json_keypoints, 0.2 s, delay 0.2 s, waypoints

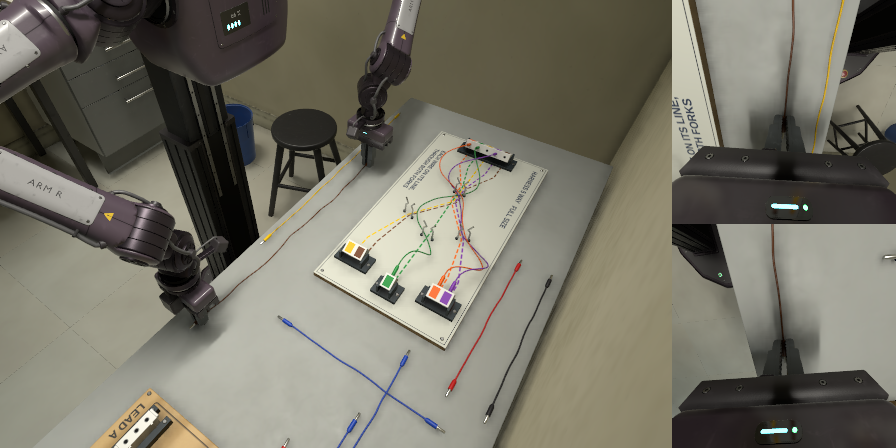R 250 -367 18, 0 0 -100, 100 -3 0, 6. L 272 224 19, 0 0 -100, -100 4 0, 6. Base. Camera 735 -578 772, -39 55 -74, 82 57 -1
{"right": {"points": [250.0, -366.8, 138.3, 236.9, -366.2, 18.3, 263.0, -367.0, 18.3]}, "left": {"points": [272.1, 224.6, 139.1, 258.9, 225.0, 19.1, 284.9, 223.9, 19.1]}, "base": [0.0, 0.0, 0.000]}

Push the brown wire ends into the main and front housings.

{"right": {"points": [262.1, -327.8, 249.6, 252.2, -327.1, 129.6, 272.1, -327.9, 129.6]}, "left": {"points": [307.0, 237.9, 249.8, 296.4, 237.9, 129.9, 316.7, 237.1, 129.8]}, "base": [0.3, -0.1, 0.000]}
